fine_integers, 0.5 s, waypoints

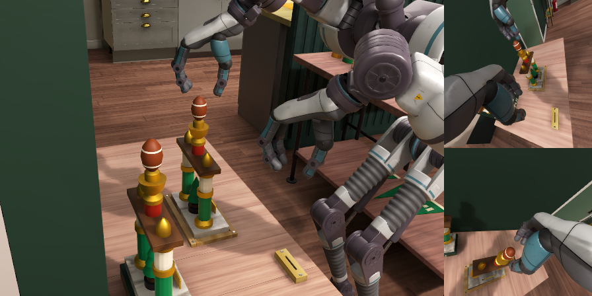R 730 83 359, 1 -1 -100, 77 -64 1, 52, tips 21 22 154, 34 94 155, 9 94 154. L 656 361 296, 0 -1 -100, -57 82 0, 37, tips 21 -29 153, 33 -87 154, 9 -87 155. Base. Camera 1096 944 698, -39 -79 -47, -91 41 6
73034,8264,35944,28371,13300,46,5233,2072,2161,15360,3396,9424,15469,938,9444,15436,65620,36108,29601,9393,-29947,93,3747,2120,-2913,15273,3342,-8652,15427,928,-8747,15455,0,0,0

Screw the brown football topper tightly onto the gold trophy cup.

70383,-1122,34168,23181,21222,-4,5263,2085,2127,15363,3392,9434,15466,934,9455,15431,65661,36035,29604,9393,-29946,69,3801,2139,-2864,15276,3338,-8648,15429,927,-8735,15454,-6,12,-1
